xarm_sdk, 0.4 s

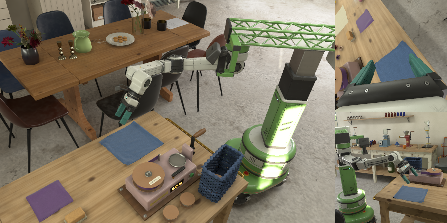R 950 472 1023, 44 46 -77, 40 -87 -29, 94. Camera 712 1565 1966, 0 -78 -63, -100 -5 5
arm.set_servo_cartesian([950.4, 472.5, 1022.6, -159.6, -34.3, 12.7])
arm.set_gripper_position(849)

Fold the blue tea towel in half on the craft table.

arm.set_servo_cartesian([1008.7, 460.6, 1012.5, -145.1, -33.8, -8.1])
